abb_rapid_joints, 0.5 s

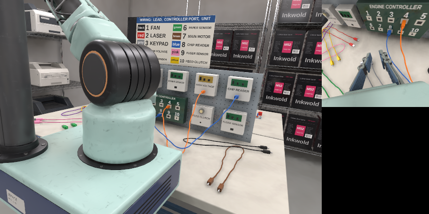R joints -79 55 -62 127 134 47 -109, 531 277 105, 59 38 -71, 54 -84 0, 29. Torso joints 418. Base. Camera -254 -241 369, 85 46 -24, 49 -87 7
MoveAbsJ [-78.7,55.3,-62.0,127.1,134.4,46.8,-108.9], vmax, fine, tool0;
g_MoveTo 29.1;
Set_torso [417.6];
Set_base [0.0,0.0,0.0];

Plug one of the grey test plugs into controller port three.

MoveAbsJ [-76.7,60.8,-58.0,126.0,137.8,55.2,-115.7], vmax, fine, tool0;
Set_base [0.2,0.0,0.0];
